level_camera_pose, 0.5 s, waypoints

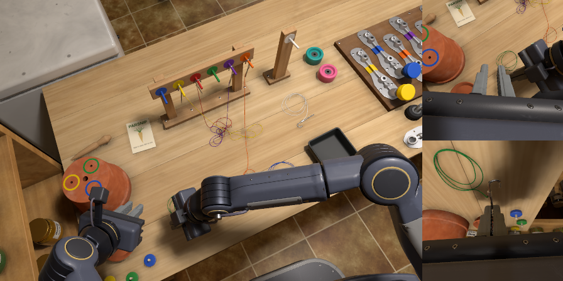R -140 821 130, -52 84 -12, 37 11 -92, 2. L -210 674 141, 15 82 56, 97 0 -26, 15. Camera 879, -5 91 41, 100 6 0
R465705282448584488537511408002 L448668285515582556597500474015

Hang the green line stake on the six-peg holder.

R473694298458590511563538432000 L448669285
